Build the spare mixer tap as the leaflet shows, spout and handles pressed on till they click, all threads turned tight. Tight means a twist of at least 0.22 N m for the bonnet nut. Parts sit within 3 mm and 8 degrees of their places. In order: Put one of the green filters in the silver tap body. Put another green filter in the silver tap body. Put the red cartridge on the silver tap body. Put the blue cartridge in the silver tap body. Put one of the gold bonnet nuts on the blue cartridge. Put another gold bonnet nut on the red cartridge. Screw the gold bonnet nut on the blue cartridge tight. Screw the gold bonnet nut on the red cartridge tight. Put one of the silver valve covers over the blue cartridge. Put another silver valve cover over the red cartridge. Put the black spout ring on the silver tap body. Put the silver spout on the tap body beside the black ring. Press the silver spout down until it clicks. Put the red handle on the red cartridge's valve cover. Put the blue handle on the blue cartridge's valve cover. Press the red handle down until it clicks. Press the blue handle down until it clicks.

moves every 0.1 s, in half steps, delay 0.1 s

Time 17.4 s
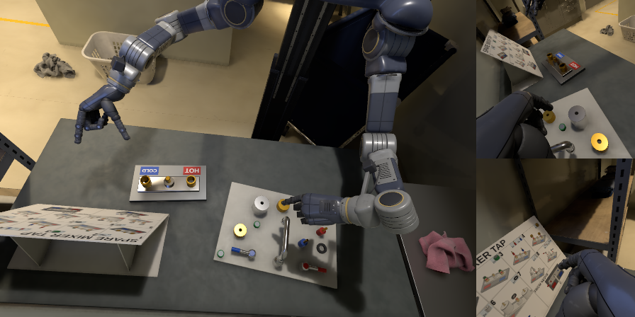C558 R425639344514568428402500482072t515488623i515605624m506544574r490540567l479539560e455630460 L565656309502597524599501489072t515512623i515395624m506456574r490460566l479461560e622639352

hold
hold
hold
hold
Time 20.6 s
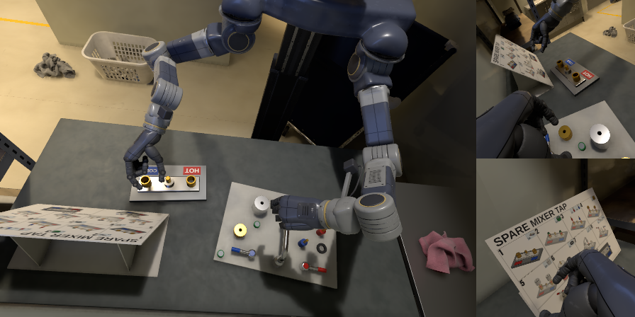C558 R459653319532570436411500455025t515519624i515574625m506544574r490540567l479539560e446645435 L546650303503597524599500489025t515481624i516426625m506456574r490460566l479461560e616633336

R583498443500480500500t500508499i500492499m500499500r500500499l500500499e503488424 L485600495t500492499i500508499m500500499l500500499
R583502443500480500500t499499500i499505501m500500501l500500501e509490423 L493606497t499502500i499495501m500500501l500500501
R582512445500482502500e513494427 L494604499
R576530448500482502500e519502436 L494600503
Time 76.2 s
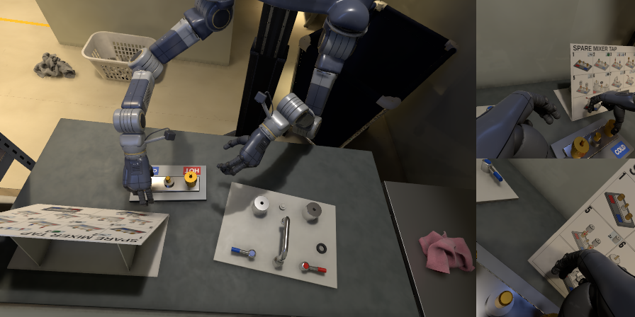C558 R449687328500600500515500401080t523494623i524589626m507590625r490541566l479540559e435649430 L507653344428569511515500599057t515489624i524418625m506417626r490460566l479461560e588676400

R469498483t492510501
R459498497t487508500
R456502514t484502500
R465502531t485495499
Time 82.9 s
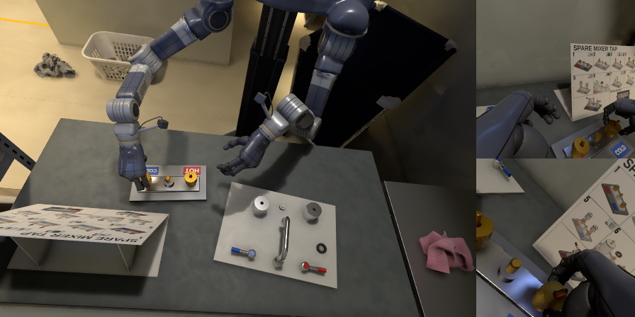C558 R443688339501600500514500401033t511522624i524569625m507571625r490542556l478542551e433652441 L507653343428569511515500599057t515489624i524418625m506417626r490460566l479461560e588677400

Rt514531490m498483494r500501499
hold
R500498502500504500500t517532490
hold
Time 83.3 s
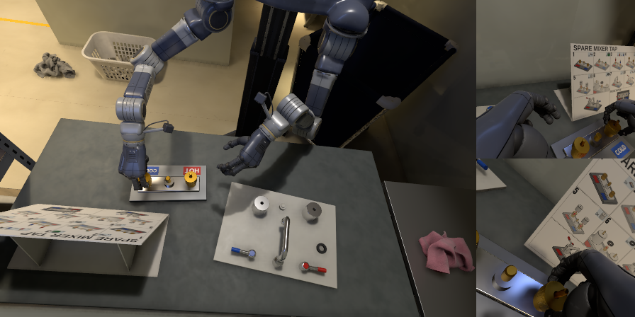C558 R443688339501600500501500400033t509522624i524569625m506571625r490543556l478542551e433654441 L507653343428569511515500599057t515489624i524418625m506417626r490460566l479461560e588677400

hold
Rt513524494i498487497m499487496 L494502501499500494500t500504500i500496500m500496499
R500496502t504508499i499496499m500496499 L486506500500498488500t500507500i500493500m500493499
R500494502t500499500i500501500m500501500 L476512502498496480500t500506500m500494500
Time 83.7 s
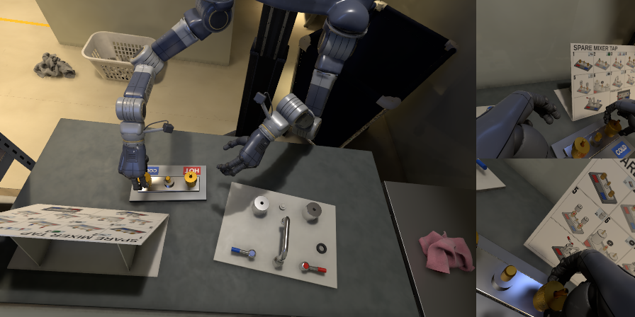C558 R443688339501600500500500400033t510522624i525569625m506571625r490543556l478542551e433654441 L507654343430570511515500599058t515490624i524417625m506417626r490460566l479461560e588676399

R503490504t500498500i499502500m500502500 L469516499497496472500
R503480504t500497500i500503500m500503500 L462518501496496468500
R502474502t500496500i500504500m500504500 L460518501496496466500
R503476504494500501500t502490500i500512500m500511500r500499504l500500503 L459520499496496466500
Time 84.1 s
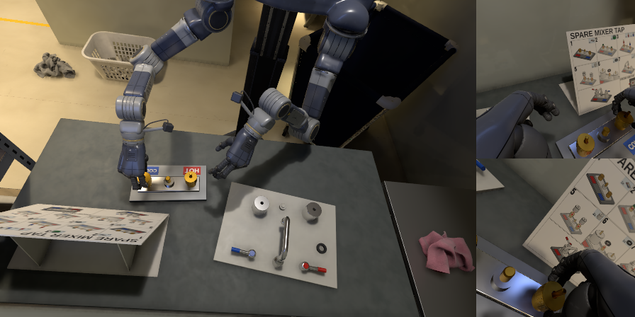C558 R443686339501600500499500400038t510519624i525572626m506574625r490543556l478542551e433653441 L500658343444583508512499599070t515495624i524411625m506410625r490460566l479461560e581671392

R503476504486500500500t504492500i499511500m500509500r500499503l500499503 L461520499496494466500
R501470506477500498500i499507500m500505500r500498507l501498506 L459520499496494466500
R499464508475500496500t503499501m500501500r500499504l500499504 L459522499498494466500
R485462519478502492500l500500503 L459522499498494466500
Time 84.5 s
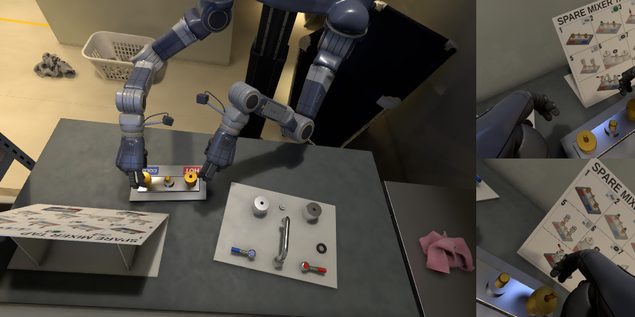C558 R443680339501599490499490401057t513511624i524583626m506583625r490541560l478540554e433655445 L491663342468595504508499600070t515495624i524411625m506410625r490460566l479461560e570662385

R466468528483506487500r500500502l500500502 L461522499496496466500
R447482542495512481500t501500500r500500502 L464526500497496470500
R430492553506514475500r500500502e492494536 L469532499497496474500
R423498556511514472500r500500502l501500501e487486531 L482538499497498484500
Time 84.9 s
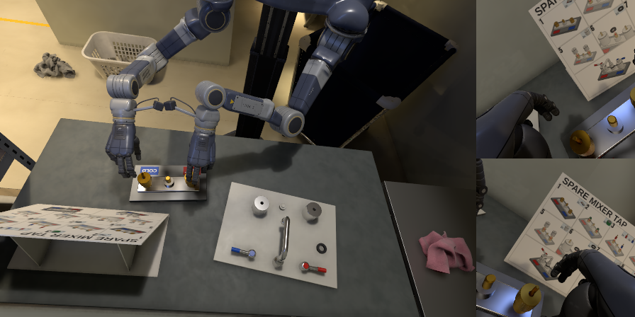C558 R436674345510597478492478403057t514511625i524583626m506583625r490541564l478540558e435659454 L483669341493600501504499600070t515495624i524411625m506410625r490460566l479461560e557652383

R423498556511514472500e488486524 L492538501
R425496558509514472500e489486520 L500524502
R425496558510514474500l500499501e487482517
R430498553510514476500
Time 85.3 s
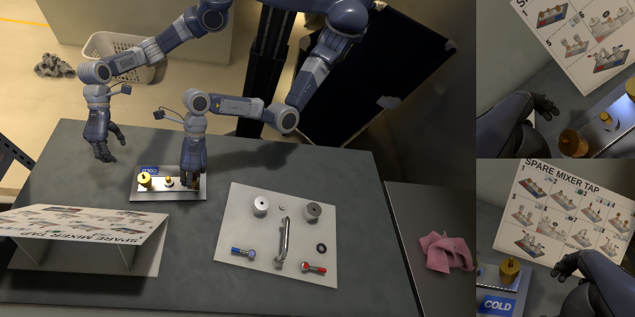C558 R419674357529594483478489403057t515510625i524583626m506583625r490541565l479540559e433656460 L480677341500600500503500600070t515495624i524411625m506410625r490460566l479461560e554651385

R439500545508512478500
R457498532505508485500
R475498521505506491500
R490498512
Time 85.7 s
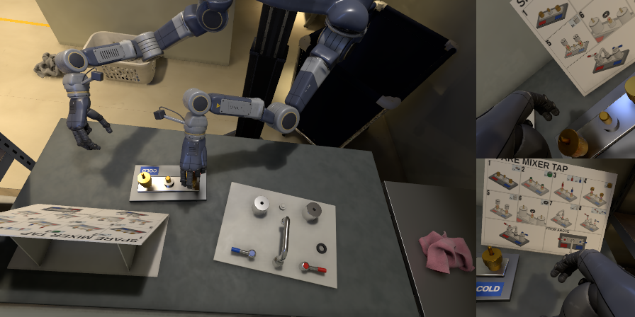C558 R406674367543589485468499405057t515510625i524583626m506583625r490541566l478539560e431653462 L480677341500600500503500600070t515495624i524411625m506410625r490460566l479461560e554651385

L504498501
R502498502500500500500
hold
L502500502
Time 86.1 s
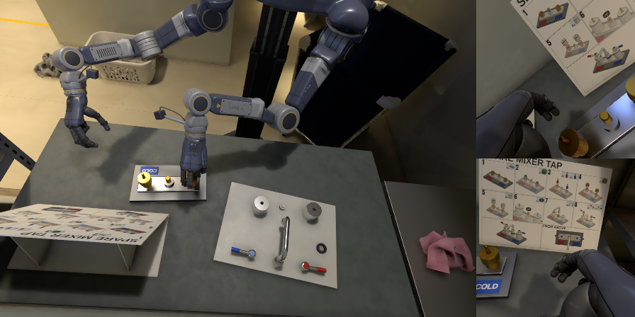C558 R404674369544589485467501406057t515510625i524583626m506583625r490541566l478539560e430653462 L480677341500600500503500600070t515495624i524411625m506410625r490460566l479461560e554651385

L502510502
L504524501
L504534501
L504536501
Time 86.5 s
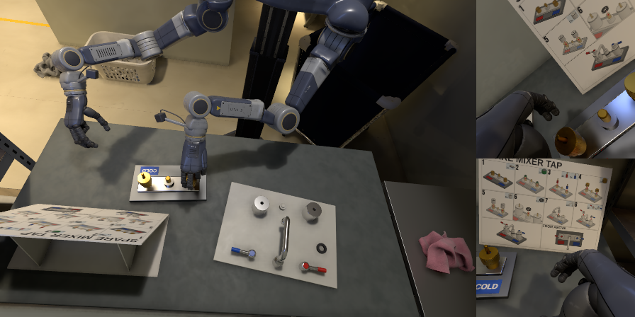C558 R404674368544589485467501406057t515510625i524583626m506583625r490541566l478539560e430652462 L480680341500600500503500600070t515495624i524411625m506410625r490460566l479461560e555652385

L504532501
L506524497
L520512478
L535502457
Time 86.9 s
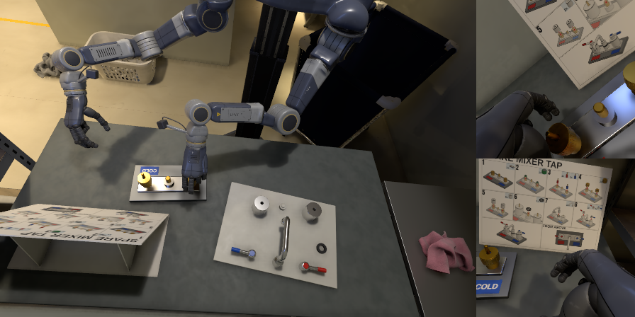C558 R404674368544589485467501406057t515510625i524583626m506583625r490541566l478539560e430652462 L481687340500600500503500600070t515495624i524411625m506410625r490460566l479461560e556655387

L525498449
L504498455
L489498463t502495501
L481498473t507494501
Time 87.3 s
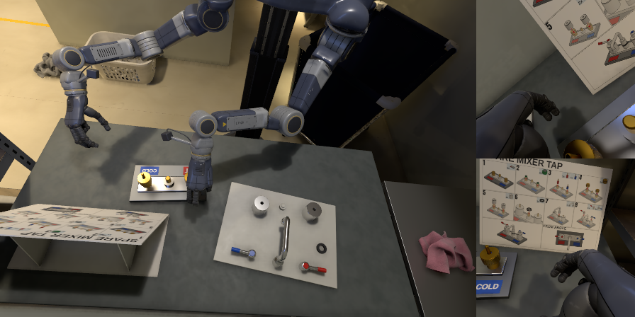C558 R405673369544589485467501406057t515510625i524583626m506583625r490541566l478539560e430652462 L485687330500600500503500600074t508500623i524411625m506410625r490460566l479461560e559654384

L471496485t510494501
L465496496t513495501
L466498512t514500501
L470500526t514506501
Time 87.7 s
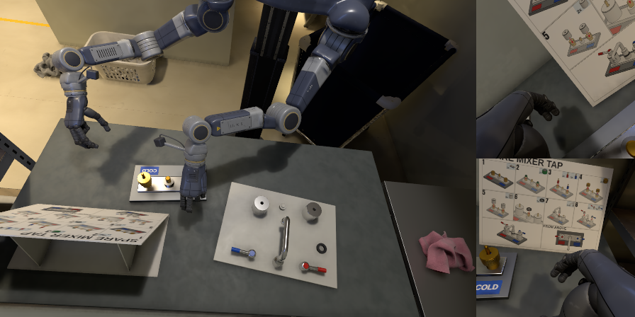C558 R404674368544589485467501406057t515510625i524583626m506583625r490541566l478539560e430652462 L480687325500600500503500600061t511486624i524411625m506410625r490460566l479461560e554649383

L482502536t510511500e489494506
L497502539t505515500
L512500534t498515499
L523500526t495512499
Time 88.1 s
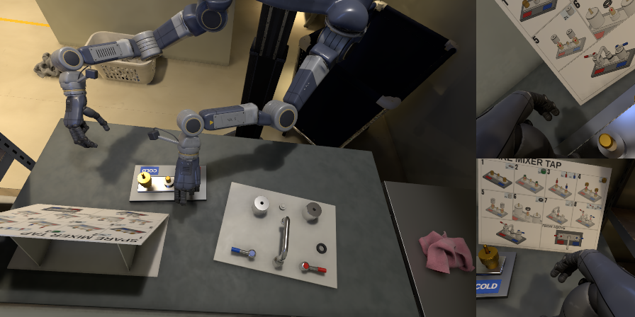C558 R404674369544589485467501406057t515510625i524583626m506583625r490541566l478539560e430652463 L476687332500600500503500600066t526492625i524411625m506410625r490460566l479461560e552648384

L529500513t494509499
L533500502t492504500
L531500490t491499500
L527500481t489495501
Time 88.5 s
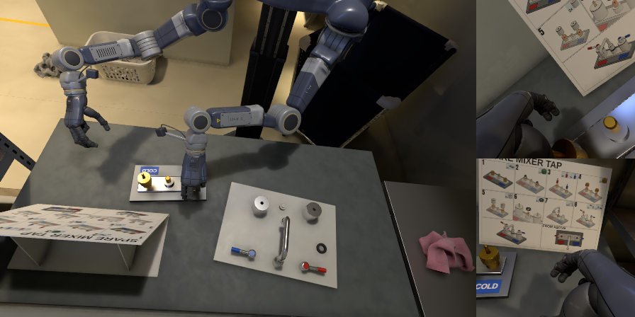C558 R404674369544589485467501406057t515510625i524583626m506583625r490541566l478539560e430652462 L481687334499600500503500600081t526506623i524411625m506410625r490460566l479461560e556652385

L519500470t488491501
L509498462t486486501
L493498461t493482501
L475498474t503483501
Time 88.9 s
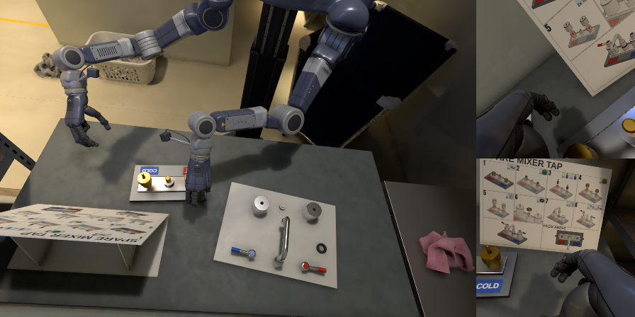C558 R405673369544589485467500406057t515510625i524583626m506583625r490541566l478539560e430652462 L485687329500600500503500600078t505503623i524411625m506410625r490460566l479461560e558652383

L467498496t508488501
L468496512t510493501
L474498525t511500501
L483500531t512507501
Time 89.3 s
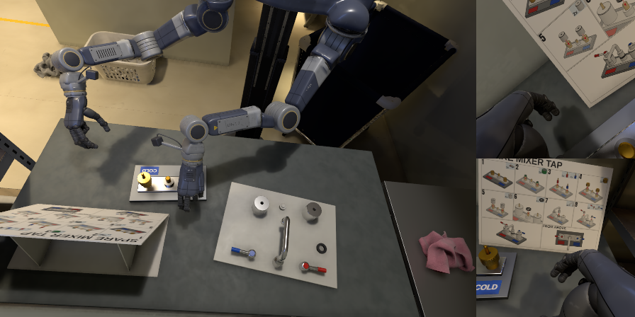C558 R404674368544589485467501406057t515510625i524583626m506583625r490541566l478539560e430652462 L479687326500600500503500600056t508481623i524411625m506410625r490460566l479461560e553647383

L494502538t510514501
L507504539t505519501
L522504531t498522501
L532504519t492520500
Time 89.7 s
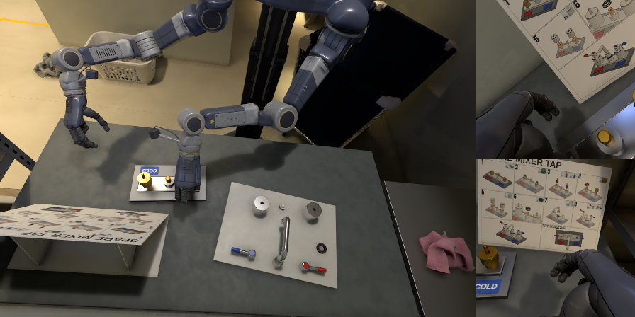C558 R404674368544589485467501406057t515510625i524583626m506583625r490541566l478539560e430652463 L477687333499600500503500600062t526487624i524411625m506410625r490460566l479461560e552649385

L537502504t491514499
L535500492t490506499
L527500479t488498500
L515500471t487493500
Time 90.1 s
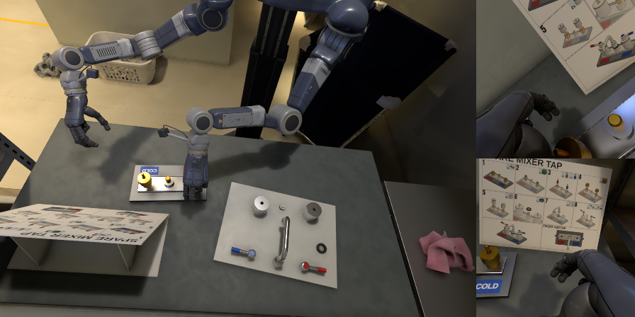C558 R404673369544589485467501406057t515510625i524583626m506583625r490541566l478539560e430652463 L483688334500600500503500600084t522510623i524411625m506410625r490460566l479461560e557653385

L502498467t490488501
L488496468t498486501
L476496478t506488501
L468496489t510491501
